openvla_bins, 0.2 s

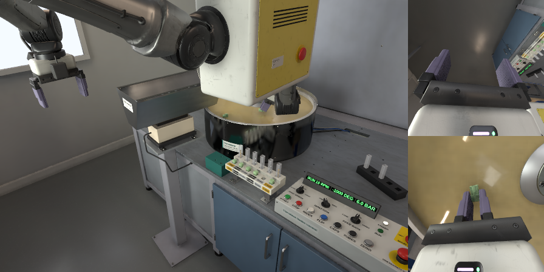R 345 -162 1507, -38 79 49, 11 -49 87, 16. L -376 -107 704, 6 87 48, 72 -37 59, 94. Base. Camera 858, -6 -87 -48

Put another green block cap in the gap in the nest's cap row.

119 129 95 127 126 105 28 128 128 128 128 128 128 255 128 128 128
